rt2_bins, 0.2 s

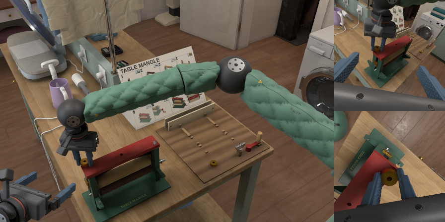R 777 336 229, 0 0 -100, 65 76 0, 29. L 629 471 365, 53 -76 -37, -82 -58 0, 110. Base. Camera 1 536 1032, 64 -45 -62, -58 -81 -1

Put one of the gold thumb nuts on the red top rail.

0 128 128 128 129 128 47 254 128 128 128 128 128 128 0 128 128 128
